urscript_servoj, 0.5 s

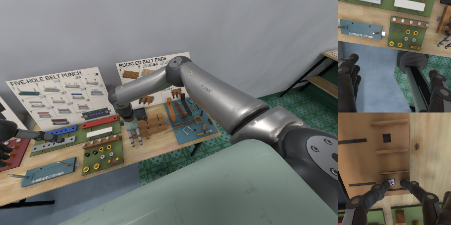R joints 88 -3 -117 74 -64 7 -7, 510 50 46, -3 0 -100, -100 9 3, 18, tips 0 -18 145, 23 102 129, 0 18 148, -23 99 133. L joints 152 61 -136 128 -84 28 -123, 399 339 347, 0 0 -100, 0 -100 0, 126, tips 0 76 145, 23 -74 147, 0 -74 147, -23 -74 147. Torso joints 791. Base. Head -22 54. Camera 123 -25 708, 54 -22 -81, -37 -93 0
servoj([1.5345, -0.0568, -2.0392, 1.2842, -1.1150, 0.1188, -0.1146]) # right
rq_move(218) # right
set_thumb([0.000, -0.018, 0.145]) # right
set_index([0.023, 0.102, 0.129]) # right
set_middle([0.000, 0.018, 0.148]) # right
set_ring([-0.023, 0.099, 0.133]) # right
servoj([2.6600, 1.0595, -2.3670, 2.2305, -1.4576, 0.4895, -2.1457]) # left
rq_move(0) # left
set_thumb([0.000, 0.076, 0.145]) # left
set_index([0.023, -0.074, 0.147]) # left
set_middle([0.000, -0.074, 0.147]) # left
set_ring([-0.023, -0.074, 0.147]) # left
set_torso([0.791])
set_base([0.000, 0.000, 0.0000])
set_head([-0.3837, 0.9427])

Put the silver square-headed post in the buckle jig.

servoj([1.5369, -0.0563, -2.0358, 1.2791, -1.1192, 0.1313, -0.1202]) # right
rq_move(224) # right
set_thumb([0.000, -0.017, 0.145]) # right
set_middle([0.000, 0.016, 0.147]) # right
set_ring([-0.023, 0.103, 0.129]) # right
set_base([0.000, 0.000, 0.0003])
set_head([-0.3813, 0.9440])
